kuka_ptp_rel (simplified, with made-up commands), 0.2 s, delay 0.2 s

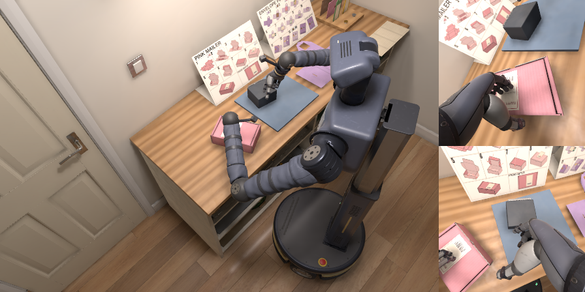R joints 28 54 -29 133 50 -101 123, 438 -228 1012, 12 56 -82, 44 -77 -46, 62, tips 15 -6 124, 15 99 126, 6 44 74, -10 40 66, -22 39 59. L joints 48 20 -60 94 51 -73 -2, 506 -12 914, -6 11 -99, -48 87 13, 72, tips 15 -4 124, 21 -90 125, 4 -91 126, -13 -91 121, -27 -92 108. Torso joints 769. Base. Camera 29 816 2184, 33 -47 -82, -89 -45 -11

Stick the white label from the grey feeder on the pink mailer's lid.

R: PTP_REL {A1 0.10, A2 -0.10, A3 -0.08, A4 -0.30, A5 -0.01, A6 0.05, A7 -0.17}
R: GRIP(62.1)
L: PTP_REL {A1 -0.08, A2 -0.08, A3 -0.05, A4 -0.55, A5 0.06, A6 0.34, A7 -0.35}
